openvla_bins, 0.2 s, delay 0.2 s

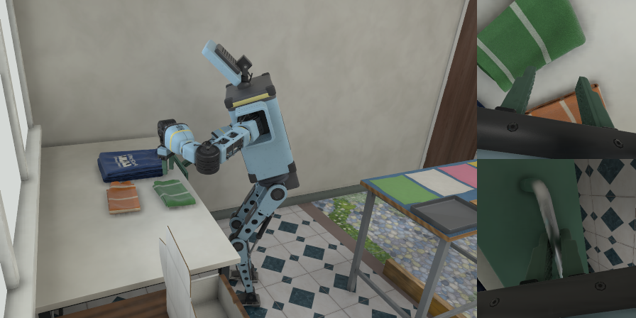R -369 48 2492, -80 58 -14, 42 71 56, 12. L -329 48 1796, -6 91 40, -33 36 -87, 49. Base. Camera 1769, 6 -91 -40

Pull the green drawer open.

128 128 129 128 128 128 1 128 128 128 128 128 128 114 128 128 128
